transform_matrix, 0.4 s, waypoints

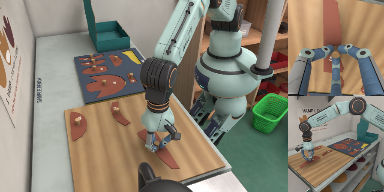R 461 442 74, 0 0 -100, 95 -31 0, 10, tips 0 -13 145, 11 6 145, -11 7 146. Base. Camera 639 910 621, -23 -78 -59, -96 29 -1
matrix: 0.306 0.952 -0.003 0.461 0.952 -0.306 -0.002 0.442 -0.003 -0.003 -1.000 0.074; gripper: 0.010; thumb: 0.000 -0.013 0.145; index: 0.011 0.006 0.145; middle: -0.011 0.007 0.146
base: 0.000 0.000 0.000

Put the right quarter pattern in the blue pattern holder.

matrix: 0.305 0.952 0.004 0.461 0.952 -0.305 -0.005 0.442 -0.003 0.005 -1.000 0.076; gripper: 0.000; thumb: 0.000 -0.004 0.141; index: 0.000 0.000 0.139; middle: 0.001 0.000 0.138
